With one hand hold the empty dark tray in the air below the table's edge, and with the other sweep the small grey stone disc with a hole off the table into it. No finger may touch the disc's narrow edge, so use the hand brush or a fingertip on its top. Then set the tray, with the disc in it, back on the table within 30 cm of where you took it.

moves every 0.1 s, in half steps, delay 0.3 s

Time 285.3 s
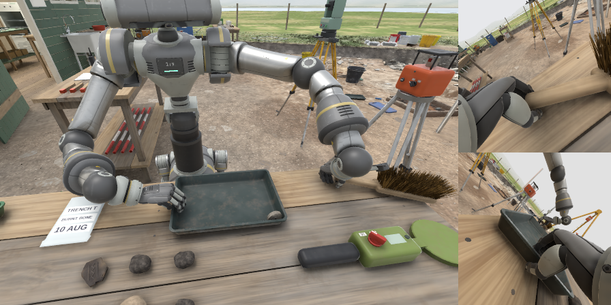C535 R466612350543590503586458531013t513527603i518555605m504552604r490551602l477553592e375589394 L592613375525597501506500400014t511473603i520448605m503445604r490446601l477445592e565537417

Rt500485501m500501500 Lt500504500m499499500r499486499l501495500
Rt500486502 Lt500501500m499506501
hold
Rt500487502 Lm500505501r500502501
Rt500487502 Lr500508501
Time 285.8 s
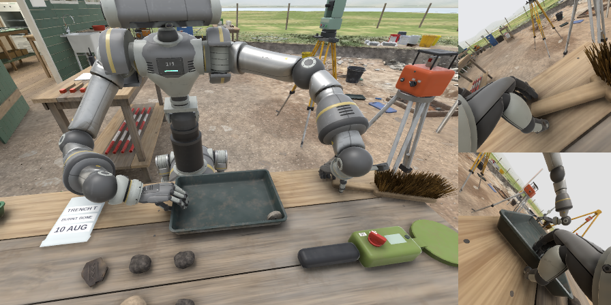C535 R466612350543590503585458531027t513519602i518559605m503559605r490560602l477562591e375589394 L592613375524597502506500400048t512490605i518432605m504426604r489423601l477430592e565537417

R497510499t500487502 Lm500504501r500509501
Rt500487502
Rt500487502 Lr500504500
Lm500503500
Rt500486502
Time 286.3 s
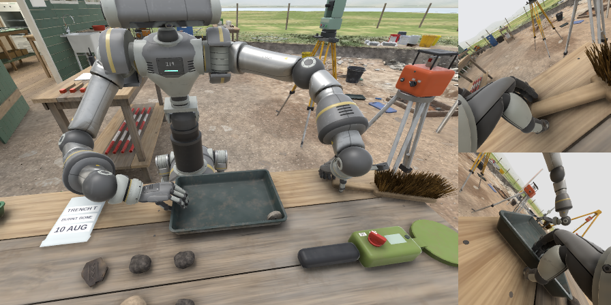C535 R466611350543590503585458531028t512519604i518559605m503559605r490560602l477562591e375588394 L592612375525597502506500400046t512490605i518432605m504430605r489428602l477429592e565537417

hold
Lm500503500
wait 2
R499508498t500485500 L504502495498504501500m499502500
R497500499 L507502496498508501500
R496486498 L512502497499512498500
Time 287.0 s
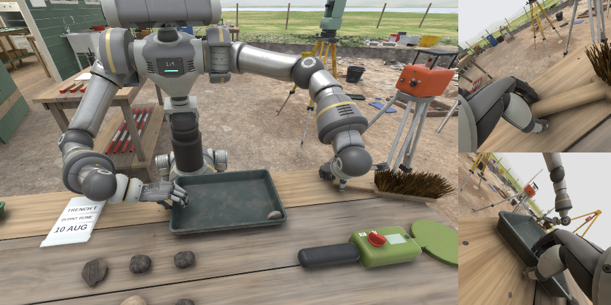C535 R466611350543590503585458531028t513519605i518559605m503559605r490560602l477562591e375588394 L592612375525597502506500400046t512490605i518432605m504432605r489431602l477429592e565537417

R494468499t501489499 L520500497499518498500m500501500
R493448500t500502499 L524500497500524500500
R489434505500502500500t500500499i500511500m500512500r500511500l500512500e484484493 L527500498500528500500
R479426508502504499500t500497499i500515500m500515500r500513500l501512501 L522498498499526498500m501498500
R467424511503508498500t500492500i500516500m500516500r500515500l500514498 L518500498499522498500
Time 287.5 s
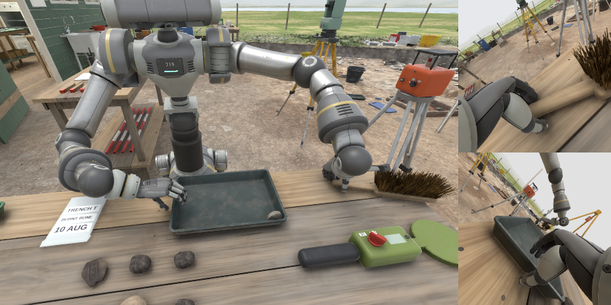C535 R466606350542590503586459531041t513505605i518559605m503559605r490560602l477562591e374587393 L595612374524597499494500400045t512490605i518432605m503434605r489431602l477429592e566536418

R457426517506512499500t500491500i500513500m500512500r500513500l500510497 L513500499500516500500
R446434523506516499500t500490500i500511500m500511500r500511500l499510496 L509500499500508500500t500498500i500502500m500502500r500502500l500501500
R435444528508522498500t500490499i500508500m500511500r500509500l500509496 L504500500500504500500t500495500i500505500m500505500r500505500l500504500
R427452531510526496500t500492499i500507499m500509500r500509500l500506497 Ll500504500
R433462529509524495500l500504498 Lt500495500i500505500m500505500r500505500l500504500
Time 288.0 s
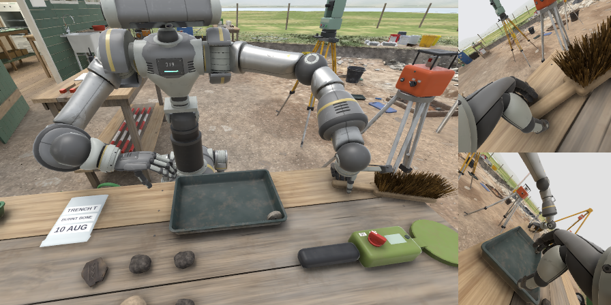C535 R457585353543590502587457523068t513499605i518580606m503579605r490579602l477580590e365581392 L600612374524597494474500403045t512490605i518432605m504432605r489431602l477429592e567535421

R444472527509520495500 Lt500495500i500505500m500505500r500505500l500504500
R460482520508514498500 Li500505500m500505500r500505500l500504500
R476490510504510500500 Lt500496500i500505500m500505500r500505500l500504500
R490496504 Lt500495500i500505500m500505500r500504500l500504500
Lt500495500i500505500m500505500r500504500l500505500
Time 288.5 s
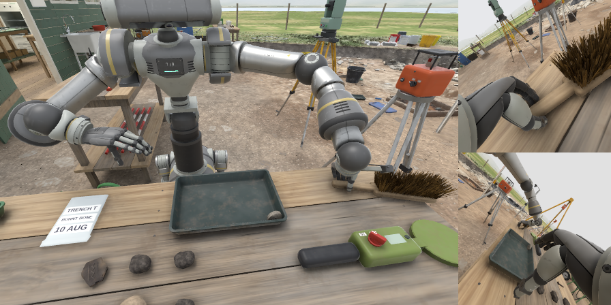C535 R440574360547588499588453501080t513490603i518589604m503590605r489590602l476588586e345575404 L600612374524597493473500404031t513483605i518440605m504440605r489439602l477436592e568535421

R499500498 Lt500500499i500501500m500505500r500504500l500505500
Lt500493498i500504499m500501499r500506500l500506500
Lt501481494i499509497m500503498l500506500
Lt503471490i499514496m500505498
L496500500500498500500t503469489i499515495m500507498r501505498
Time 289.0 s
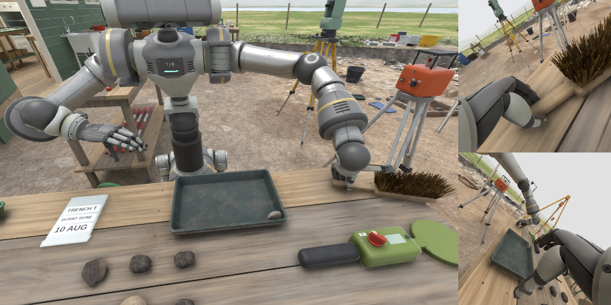C535 R437573361547588499588453497080t513490603i518589604m503590605r489590602l476588586e342573407 L600612374524597493473500404024t513481605i518444606m504446606r489446602l477443592e568535421

L488500500500494500500
L478500499500490500500m500508497l500502499
L469500500500486500500t503471488i500516494
L460502499500482500500
L454500498500478500500
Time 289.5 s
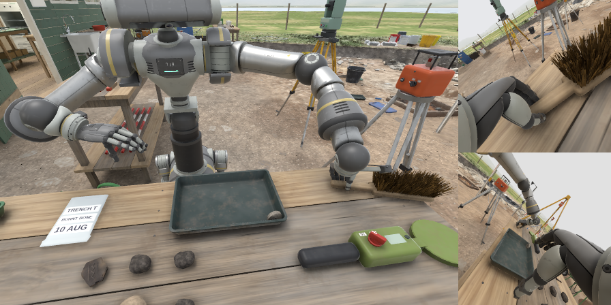C535 R438573361547588499588453497080t513490603i518589604m503590605r489590602l476588586e342573407 L599612374524597494476500403021t513478605i517445605m503445605r489447602l477447592e567535421

L450500495500478500500
L451500497500478500500
L457500498498480501500
L467500499500484500500
L477502500500488500500
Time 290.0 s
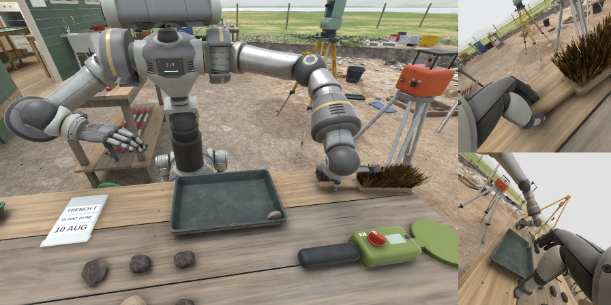C535 R438573361547588499588453497080t513490603i518589604m503590605r489590602l476588586e342573407 L587612373525597498494500400020t513478604i519445605m503446605r489447602l477448591e566535418

L485502498
L493500500501496502500
hold
L500500500500500500500
hold
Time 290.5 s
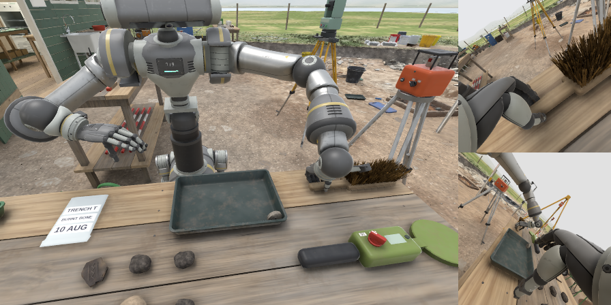C535 R438573361547588499588453498080t513490603i518589604m503590605r489590602l476588586e342573407 L580612373525597501505500400020t513478604i519445605m503446605r489447602l477448591e565536417

hold
Lt501477492i498512496m500505498r500503499l501500500
Lt500492498i499504499m500502499r500501500l501500500
Lt500501500i501500500m500499500r500499500l500499500
Li501499500
Lm500499500r500499500l499499500
Lt500500499i500499500m500499500r500499500l499498500
Lt500502500i500497500m500497500r500497500l500497500
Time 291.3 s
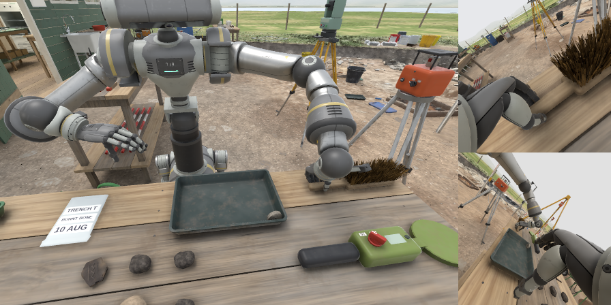C535 R438573361547588499588453497080t513490603i518589604m503590605r489590602l476588586e342573407 L580612373525597501506500400023t513480605i518444605m503445605r489446602l477448591e565536417

Lt500506500i500493500m500494500r500492500l500491500
Lt500508500i500491500m500491500r500490500l500489500
Li499492500m500491500r500490500l500488500
Lt499504500i499496500
hold
Ll500498500
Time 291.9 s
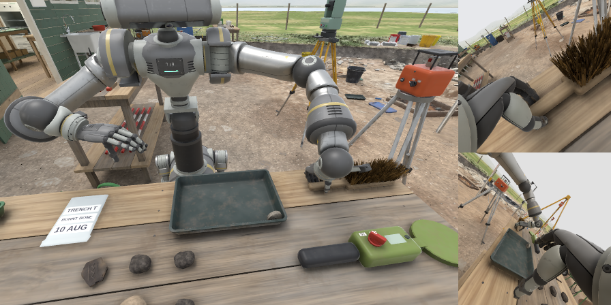C535 R438573361547588499588453497080t513490603i518589604m503590605r489590602l476588586e342573407 L580612373525597501506500400036t513486604i519436606m503438605r489438602l477439591e565536417

hold
Lt500499500
L500492500
L497482499
L494464499
L493448500497498499500t500502500i500498500m500499500r500498500l500499500
L488432500490494499500t500505500i500495500m500495500r500494500l500495500
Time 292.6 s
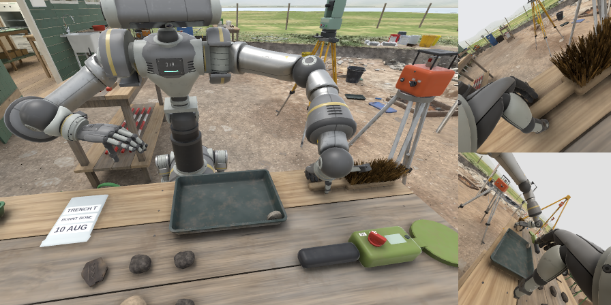C535 R438573361547588499588453497080t513490603i518589604m503590605r489590602l476588586e342573407 L580611373525597501506500400044t513489604i518433606m503432605r489432602l477430591e565536417

L481422500484492500500t500508500i500492500m500492500r500491500l500493500
L477416500478488499500t500510500i500490500m500490500r500490500l501493499
L472416501474484500500t500511500i500489500m500489500r500490500l501493498
L472422501474484500500t500511500i500490500m500489500r500491500l500491496
L477432500476488499500t500510499i500491499m500490500r500492500l499492496
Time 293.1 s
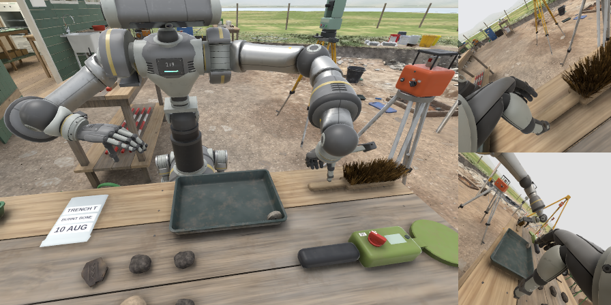C535 R438573361547588499588453498080t513490603i518589604m503590605r489590602l476588586e342573407 L576596372525597495509493401053t513493605i518428606m503428605r489427602l477425591e569528423

L483452499483490499500r500493500l499494497
L489472497491494501500i500497499
L494488499496498500500
hold
hold
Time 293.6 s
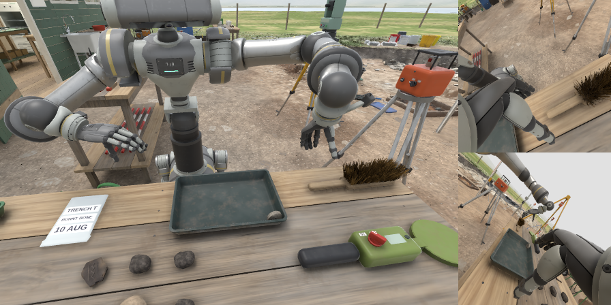C535 R437573361547588499588453498080t513490603i518589604m503590605r489590602l476588586e342573407 L570576372528593477521471407081t512509604i518413605m503412605r489412602l476413586e573522434

hold
hold
hold
hold
hold
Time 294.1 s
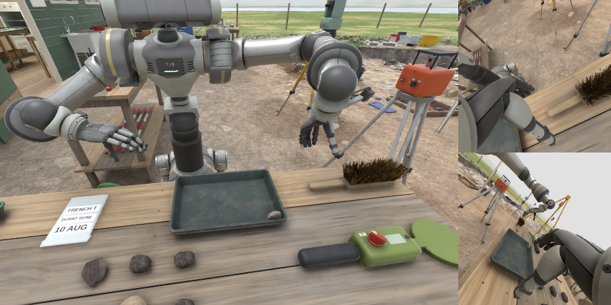C535 R438573361547588499588453498080t513490603i518589604m503590605r489590602l476588586e342573407 L569575372528593475522469408081t512510603i518411604m503411605r489410602l476412586e573521435

hold
hold
hold
hold
hold
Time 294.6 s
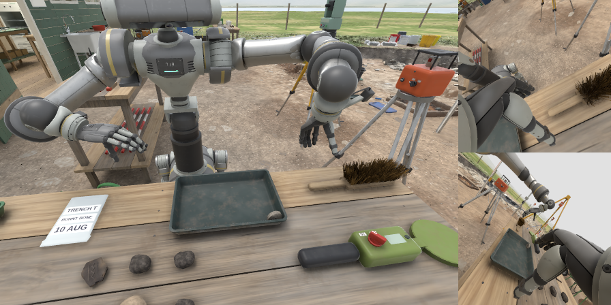C535 R438573361547588499588453498080t513490603i518589604m503590605r489590602l476588586e342573407 L569575372528593476522469408081t512510603i518411604m503411605r489410602l476412586e573521435

done
